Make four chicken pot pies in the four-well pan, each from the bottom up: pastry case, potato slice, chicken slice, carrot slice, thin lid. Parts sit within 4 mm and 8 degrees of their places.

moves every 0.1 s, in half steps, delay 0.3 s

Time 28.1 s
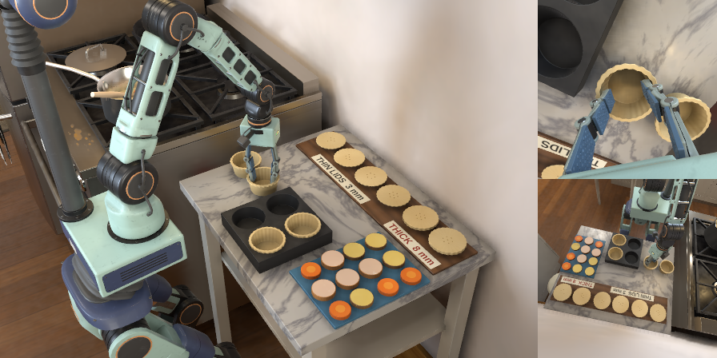C539 R485775595500600500404500527054e440640553

R483484424
R479494408
R479500400
R479500400
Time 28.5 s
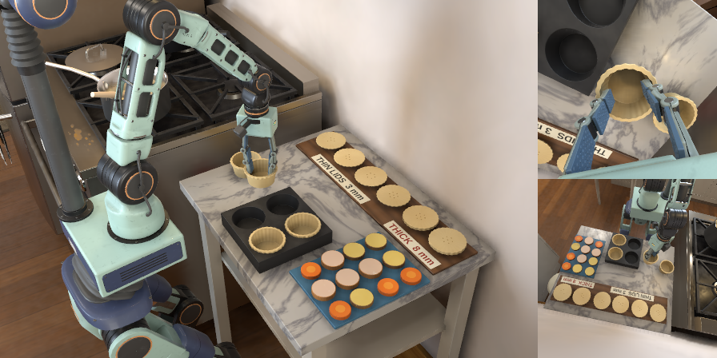C539 R483766588500600500404500527054e434636546

R480500412
R484500428
R491500451
R494500471
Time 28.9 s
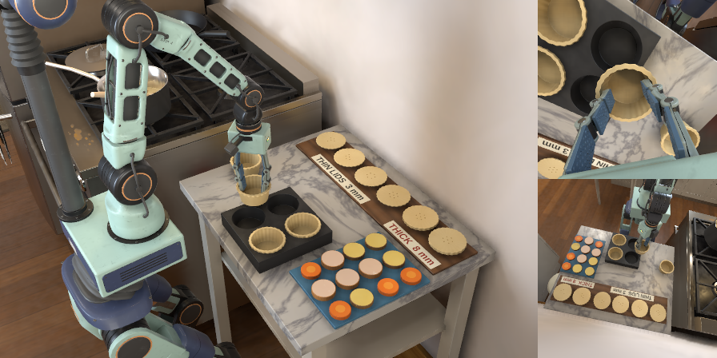C539 R478765567500600501404500527054e425633535

R497500488
R499500496
hold
hold
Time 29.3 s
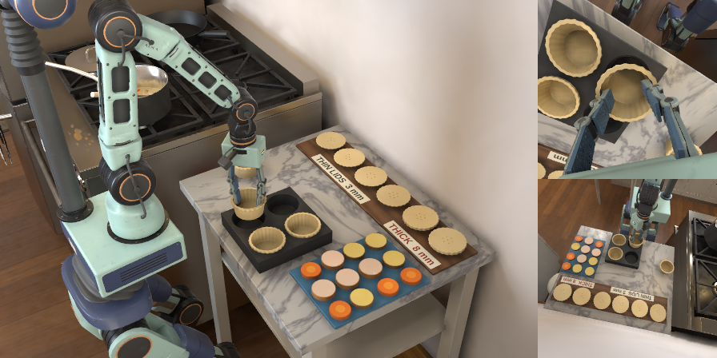C539 R476765555500600501404500527054e420632530

R498514499
R495530497
R498542499
R500544500
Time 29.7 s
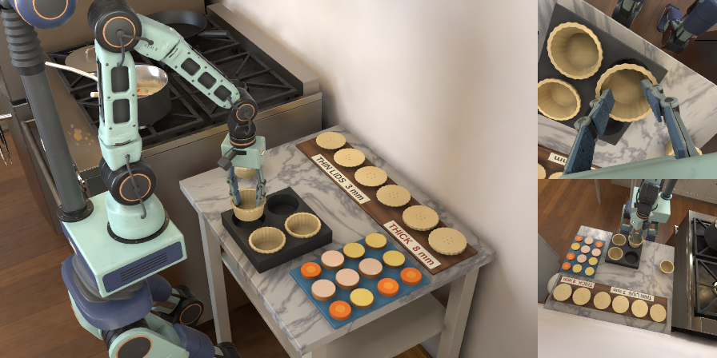C539 R476765555500600500404500527054e420632530

R500540500
R500530500
R500520500
R500512500
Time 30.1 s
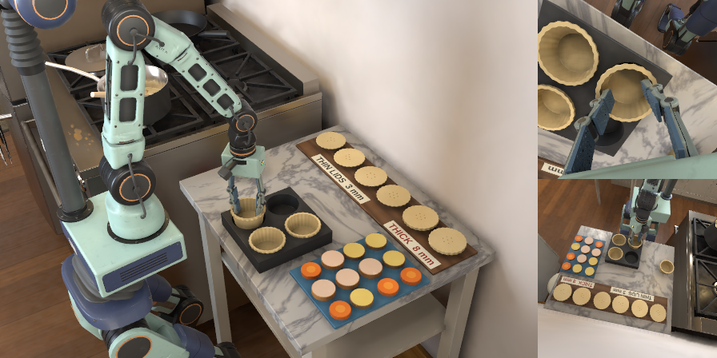C539 R475773554500600500404500527054e427633534

R500506500
hold
R499502498500500500490
R499502498500500500490
